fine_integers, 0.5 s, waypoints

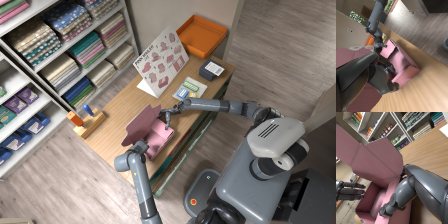R 558 -63 924, -16 96 -21, 98 13 -17, 96, tips 17 -10 122, 29 106 123, 6 107 124, -18 107 121. L 531 127 951, 32 -2 -95, 8 100 0, 33, tips 17 -22 124, 26 -71 125, 6 -72 125, -15 -72 121. Base. Camera 181 250 1970, 32 -35 -88, -80 -59 -6
55799,-6256,92406,-13302,-13150,-8693,9600,1736,-955,12196,2906,10587,12316,560,10730,12439,-1802,10736,12102,53122,12677,95068,1070,28173,-174,3307,1669,-2210,12382,2572,-7112,12490,560,-7222,12473,-1484,-7224,12098,0,0,0

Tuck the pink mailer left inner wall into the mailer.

55849,-6294,91869,-13265,-13241,-8797,9556,955,-710,12171,2934,10661,12346,560,10744,12447,-1800,10719,12106,52159,14065,96040,1031,30998,-53,3399,1684,-2198,12378,2571,-7135,12484,560,-7270,12469,-1502,-7215,12102,0,0,2
